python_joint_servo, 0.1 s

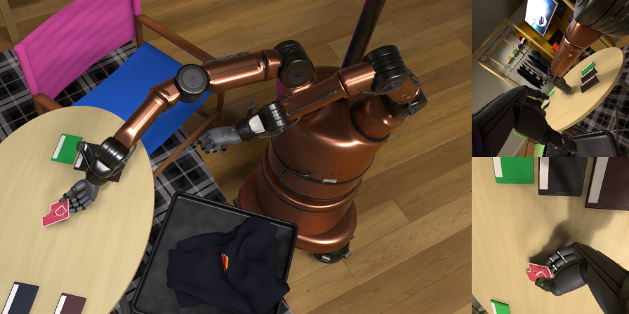R joints 56 68 57 43 91 -43 31, 601 -661 834, 74 -62 -24, -17 17 -97, 19, tips 13 21 105, 18 58 106, 4 48 104, -11 56 102. L joints -48 46 4 99 13 -10 -30, 391 -315 983, 21 -35 -91, -46 79 -41, 59, tips 12 9 103, 12 -89 104, 6 -36 62, -8 -34 56. Torso joints 23. Camera 1209 -96 2262, -54 -9 -84, -29 95 8
right.servo_j([0.983, 1.194, 0.987, 0.749, 1.596, -0.751, 0.546])
right.gripper.move(0.019)
right.move_thumb(0.013, 0.021, 0.105)
right.move_index(0.018, 0.058, 0.106)
right.move_middle(0.004, 0.048, 0.104)
right.move_ring(-0.011, 0.056, 0.102)
left.servo_j([-0.829, 0.806, 0.077, 1.732, 0.235, -0.173, -0.532])
left.gripper.move(0.059)
left.move_thumb(0.012, 0.009, 0.103)
left.move_index(0.012, -0.089, 0.104)
left.move_middle(0.006, -0.036, 0.062)
left.move_ring(-0.008, -0.034, 0.056)
torso.move(0.023)

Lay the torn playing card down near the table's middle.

right.servo_j([0.990, 1.203, 0.988, 0.751, 1.596, -0.731, 0.550])
right.gripper.move(0.031)
right.move_thumb(0.013, 0.019, 0.105)
right.move_index(0.018, 0.060, 0.106)
right.move_middle(0.004, 0.068, 0.104)
right.move_ring(-0.010, 0.060, 0.102)
left.servo_j([-0.818, 0.788, 0.085, 1.757, 0.228, -0.177, -0.531])
left.gripper.move(0.061)
left.move_thumb(0.012, 0.010, 0.104)
left.move_ring(-0.008, -0.034, 0.055)
